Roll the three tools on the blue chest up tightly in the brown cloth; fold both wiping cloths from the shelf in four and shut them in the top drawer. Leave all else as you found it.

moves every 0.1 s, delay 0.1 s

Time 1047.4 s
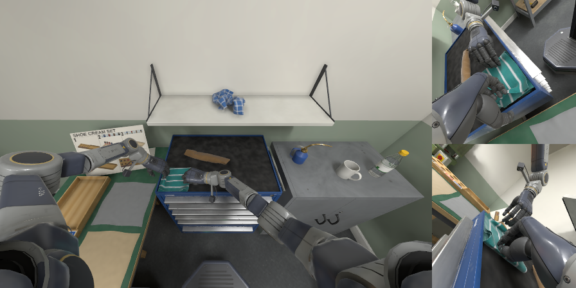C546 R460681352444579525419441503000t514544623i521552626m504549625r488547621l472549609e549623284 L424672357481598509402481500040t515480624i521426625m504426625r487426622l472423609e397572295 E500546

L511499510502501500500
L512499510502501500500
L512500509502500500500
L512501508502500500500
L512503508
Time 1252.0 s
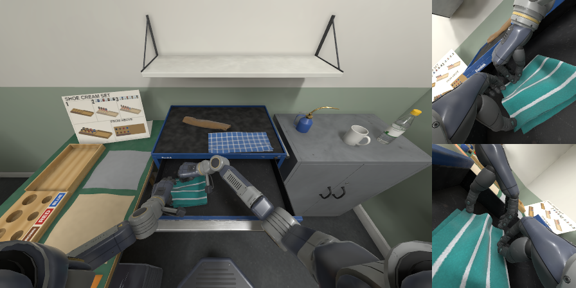C546 R461663344466593514406466500000t514542624i521550625m504548625r487547622l472549609e552626281 L451660326500595530500530405067t515494624i521412626m504412626r488412622l472410609e391608235 E500546

hold
hold
R501499500 Lt499501500e499499502
Le496496505
R501499501 L500500498e495495506
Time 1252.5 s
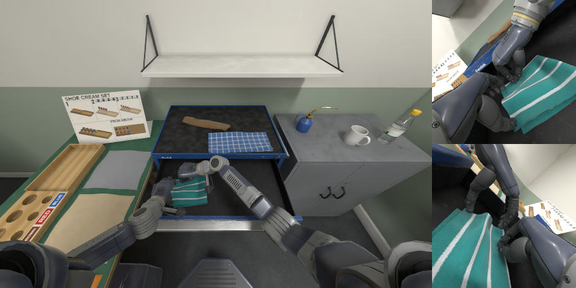C546 R461663344466593514406466500000t514543623i521550625m504548625r487547622l472549609e552626281 L451660326500595531500531405067t515494624i521412626m504412626r488412622l472410609e390608237 E500546

R501499502 L500500497e496495505
R501499503 L501500496t500501500e498497502
R501499503 L501500496
R501499503 L501500496
R501500503 L501500496
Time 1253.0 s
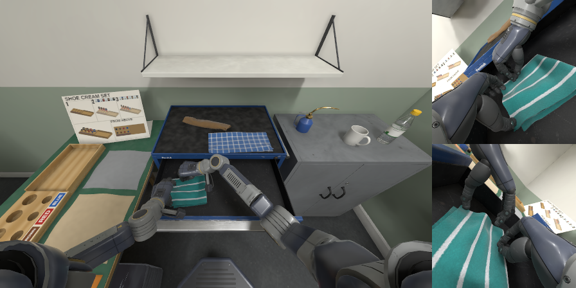C546 R461663346466593514406466500000t514543623i521550625m504548625r487547622l472549609e552625282 L451660325500595531500531405066t514494624i521412626m504412626r488412622l472410609e389606237 E500546

R501500502 L501500497
R501499501 L501500497t501502500
R501499501
L500500498t501503500
R501499500
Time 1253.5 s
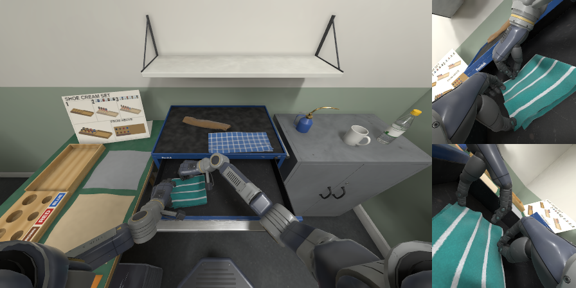C546 R461663347466593514406466500000t514543623i521550625m504548625r487547622l472549609e551624283 L451660324500595530500530405066t515494624i521412626m504412626r488412622l472410609e388606236 E500546

L501500499
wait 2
R501496498 L501496499
R502492498 L501492500
R502488498 L501488500t500501500
R502486498 L501486500t500499500
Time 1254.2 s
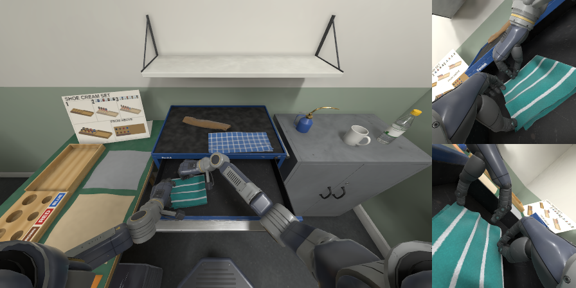C546 R461661347466593514406466500000t514543623i521550625m504548625r487547622l472549609e552624283 L451658324500595531500531405069t515496624i521412626m504412626r488412622l472410609e388605237 E500546

R503488498 L501487500
R502490498 L501491500t500498500
Ri499492497m501499499r500504500l500504500 L501495500
R501498499 L501498499
Ri499492497
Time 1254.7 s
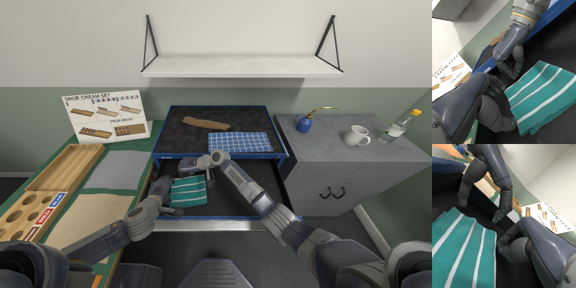C546 R462656346466593514406466500000t515543623i521550626m504548625r487549622l472551609e552624283 L451654324500595531500531405067t515494624i521412626m504412626r488412622l472410609e387603238 E500546

Rt501504499i499496499m500500499
Rt501502500i499497499m500501500
Ri500498499
Rt501503499
Rm500499500 L502499499
Rt501502499
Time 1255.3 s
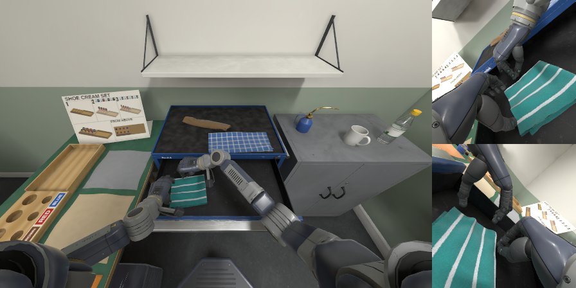C546 R462656346466593514406466500000t514540624i521549625m504550625r487551622l472553609e552624283 L451654324500595531500531405067t515494624i521412626m504412626r488412622l472410609e387604238 E500546

Ri500501500
Ri500501500
L501500499
hold
hold
Rt500504498
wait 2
R503497499t501502499i500504501m500502500r500502500l500502500 Lt500491500i500508500m500508500r500508500l500508500
R505493499501500500500t500493500i501512502m500508500r500509501l499507501 L501499500t500487500i500511500m500512500r500512500l500512500
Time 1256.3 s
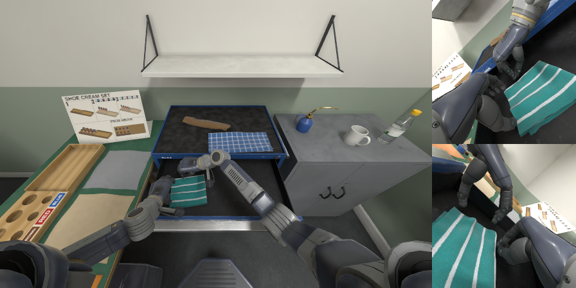C546 R462656346466593514406466500000t514539624i521548625m504549625r487551622l472553609e553624283 L451654324500595531500531405067t515494624i521412626m504412626r488412622l472410609e387604238 E500546

R508489498502501499500t500484500i502519502m500522503r500516500l499516501 L501496500499501500500t500488500i500511500m500512500r500512500l500511500
R512484498502501499500t500482500i501521501m500516500r500519500l500516500 L502493501498501500500t500494500i500507500r500505500l500504500
R517478499503500498500i500516499m500513500r500512499l501510499 L502488503496502501500t500492499i500505499m500503499r500505500l500504500
R521474500504500497500t501495501m500505499r500506500l501507499 L502481506493503502500t499500500i500504500m500504500
R524472500504500497500i499503499r500502500 L504474509491504502500t500497500i500503500l500504500
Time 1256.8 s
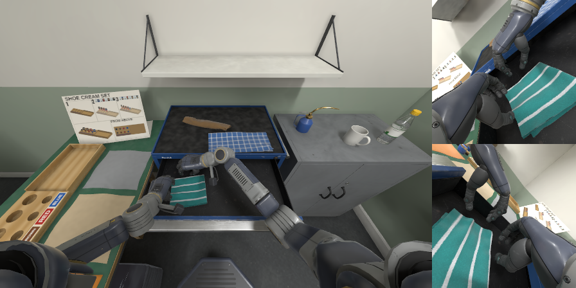C546 R468647347469593519405468500033t514522624i522571626m504569625r487571621l472570609e557625282 L451650326500597526497526403038t515479624i521426625m504425625r488426622l472424609e385600245 E500546

R526471500504501497500e514498502 L505470510488505502500t500490498i500506499m500504499l500502500
R529470501505501497500 L506470510486506503500t500498500i500501500m500501500
R532472502506500497500t500501500i500499500 L508472509486507503500t500492499i500505499m500503499
R534476503505500496500 L510478506491511503500t500505501i500498500m500499500e498468531
R534478505505501496500 L510484502497516502500i500498500
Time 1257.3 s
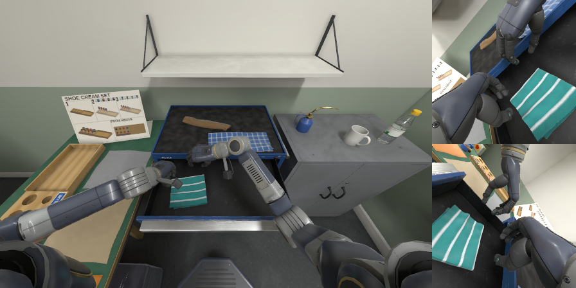C546 R484632348475593528403474498034t515522625i521571626m504571626r487572622l472574609e564624282 L454634330496600503485503401027t515473623i521432625m504430625r488428622l472426609e382583267 E500546

R534480510505501497500 L508488500500517502500t500505501
R534483514505501497500 L508490500501517502500
R533485517504500497500 L509492501501518502500
R532487520504500497500 L510493501501518502500
R531488522504501497500 L510493500501517502500
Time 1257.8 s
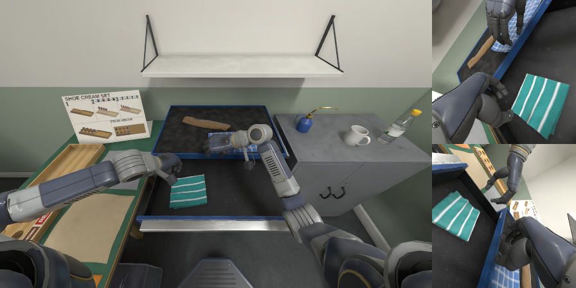C546 R503622356481591537402480497034t515522625i521571626m504571626r487572622l472574609e570621286 L459629332493600505452501412034t515478624i521429625m504428625r488428622l472426609e380574269 E500546

R531489523504501497500 L510494500502517502500
R530491525504500498500 L511495500502518502500e503485509
R529493527504500498500 L513495500501518502500
R527495529505501497500 L514495501502517502500
R525498530505501497500 L515495501504517501500
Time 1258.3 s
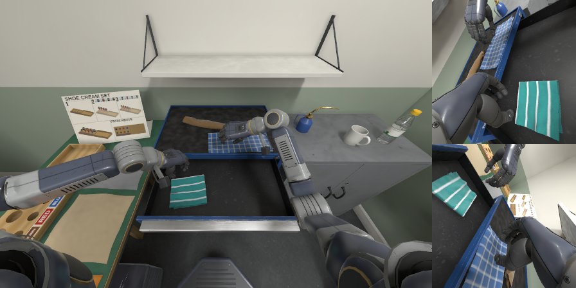C546 R520617371485589544401485497034t515522625i521571626m504571626r487572622l472574609e575613292 L465626333491599510426500433034t515478624i521429625m504428625r488428622l472426609e381567274 E500546

R523502532503501498500 L518494501505517501500
R521505533502501499500 L521494501505517501500
R518509533502500499500 L524495502505517500500
R516512533502500499500 L525495503505517500500
R511515530502500499500 L526496503505517500500e513498520
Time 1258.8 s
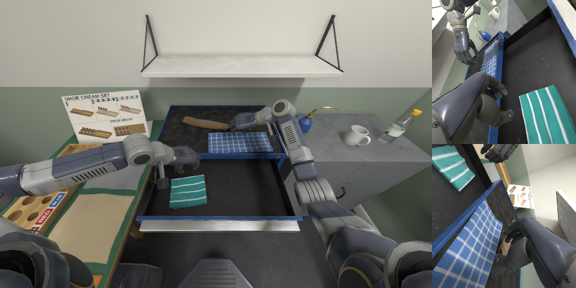C546 R532620390488587548401489497034t515522625i521571626m504571626r487572622l472574609e575603300 L476623334495597522408504462034t515478624i521429625m504428625r488428622l472426609e386566281 E500546

R505517525502501499500 L527497503505517500500e515500521
R500518517 L529498504505516500500
R498517510 L530498505505514500500
R498512505 L532499509505509500500
R498506501 L535500514505504499500e526503526
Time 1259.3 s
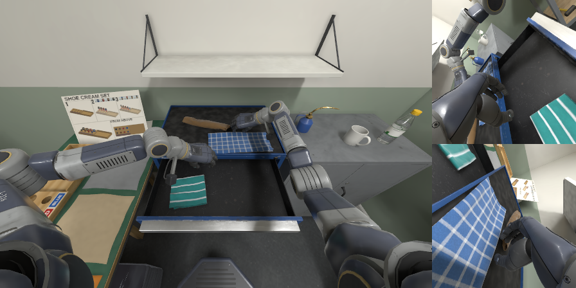C546 R533630401490586549401489497034t515522625i521571626m504571626r487572622l472574609e571598305 L493622338502595531401505491034t515478624i521429625m504428625r488428622l472426609e396568294 E500546

R499503499 L536500518504502499500e529502526
L534500520503501499500e530501524
L533500521503500499500
L532500522503501499500
L531500524504501498500
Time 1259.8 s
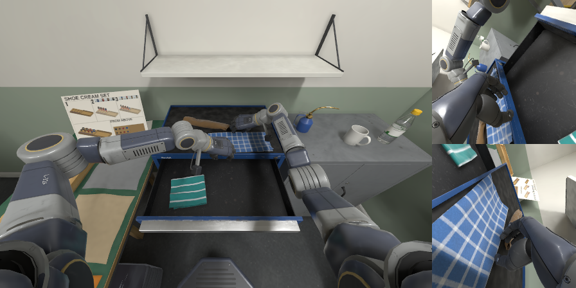C546 R533631401490586550401490497034t515522625i521571626m504571626r487572622l472574609e570599304 L512622350504593537400507494034t515478624i521429625m504428625r488428622l472426609e412569307 E500546

L530500525504501498500
L528501527504501499500e532505513
L526503527503501499500e532505511
L522509525e530510508
L516515522
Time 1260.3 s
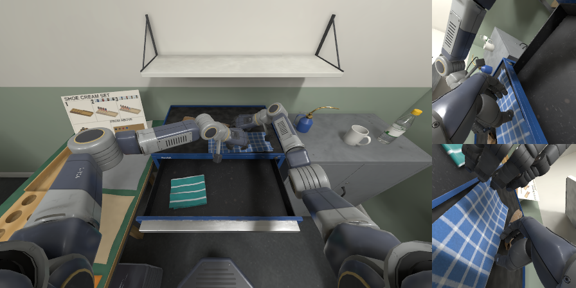C546 R533631401490586550401490497034t515522625i521571626m504571626r487572622l472574609e570599304 L528624365507591542400509497034t515478624i521429625m504428625r488428622l472426609e430572313 E500546

L510516517
L507514512501500500500
L504509507
L501505504
L500502501
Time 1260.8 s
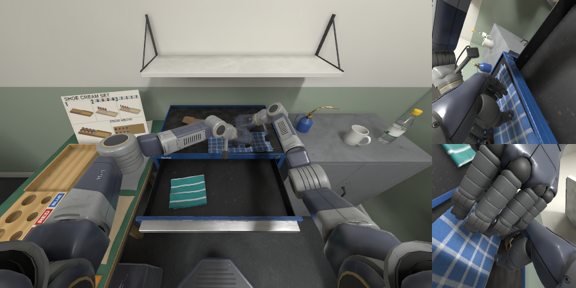C546 R533631401490586550401490497034t515522625i521571626m504571626r487572622l472574609e570599304 L533631373507590542400509497034t515478624i521429625m504428625r488428622l472426609e437578314 E500546

hold
hold
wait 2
R498498499 L499499498
L498498498
R499499498
